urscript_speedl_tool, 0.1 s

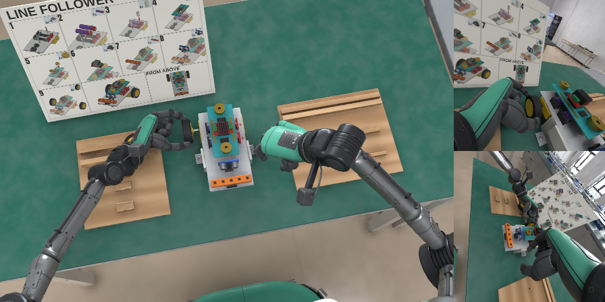R 95 977 289, 0 100 -2, -87 1 49, 17, tips 15 24 125, 15 70 126, 6 43 74, -10 40 66, -22 39 59. L -104 1082 395, 81 57 14, 17 0 -99, 32, tips 15 -15 124, 15 -79 125, 6 -45 63, -10 -42 56, -22 -42 51. Base. Camera 1136, 0 95 30, 100 0 0

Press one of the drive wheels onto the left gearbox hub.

speedl(in_tool([0.000, 0.000, 0.000, 0.00, 0.00, 0.00]), a=5) # right
rq_move(209) # right
set_thumb([0.000, 0.000, 0.000]) # right
set_index([0.000, 0.000, 0.000]) # right
set_middle([0.000, 0.000, 0.000]) # right
set_ring([0.000, 0.000, 0.000]) # right
set_little([0.000, 0.000, 0.000]) # right
speedl(in_tool([0.014, 0.000, 0.026, 0.00, 0.00, 0.00]), a=5) # left
rq_move(210) # left
set_thumb([0.000, 0.000, 0.000]) # left
set_index([0.000, 0.000, 0.000]) # left
set_middle([0.000, 0.000, 0.000]) # left
set_ring([0.000, 0.000, 0.000]) # left
set_little([0.000, 0.000, 0.000]) # left
set_base([0.000, 0.000, 0.00])
